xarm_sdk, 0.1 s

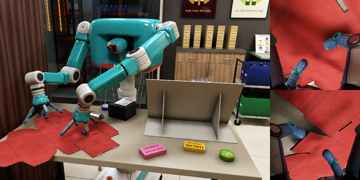R 516 -218 26, 11 27 -96, 38 88 29, 44, tips 0 -29 111, 95 0 110, 0 28 111, -95 0 109. L 510 0 14, -13 -33 -94, 36 87 -35, 42, tips 0 27 111, 93 0 111, 0 -28 111, -95 0 110. Base. Camera 1286 644 535, -86 -39 -31, -42 91 1
right.set_servo_cartesian([516.1, -217.5, 26.4, 163.0, -0.6, 156.8])
right.set_gripper_position(294)
right.move_thumb(0.0, -29.1, 111.2)
right.move_index(95.0, 0.0, 109.7)
right.move_middle(0.0, 27.9, 110.6)
right.move_ring(-95.3, 0.0, 109.4)
left.set_servo_cartesian([509.9, 0.1, 13.7, -159.4, 0.4, 157.8])
left.set_gripper_position(280)
left.move_thumb(0.0, 27.2, 111.1)
left.move_index(93.4, 0.0, 111.0)
left.move_middle(0.0, -27.7, 111.2)
left.move_ring(-95.1, 0.0, 109.6)
base.move(0.0, 0.0, 0.0)

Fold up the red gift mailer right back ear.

right.set_servo_cartesian([521.0, -210.8, 42.2, 162.6, -0.8, 156.8])
right.set_gripper_position(285)
right.move_thumb(0.0, -27.4, 110.5)
right.move_index(96.6, 0.0, 109.0)
right.move_middle(0.0, 28.1, 110.7)
right.move_ring(-97.2, 0.0, 107.5)
left.set_servo_cartesian([507.7, -0.9, 5.4, -157.9, 0.4, 157.1])
left.set_gripper_position(302)
left.move_thumb(0.0, 30.6, 113.2)
left.move_index(96.1, 0.0, 108.4)
left.move_middle(0.0, -27.8, 111.0)
left.move_ring(-96.8, 0.0, 107.9)
base.move(0.1, 0.0, 0.0)
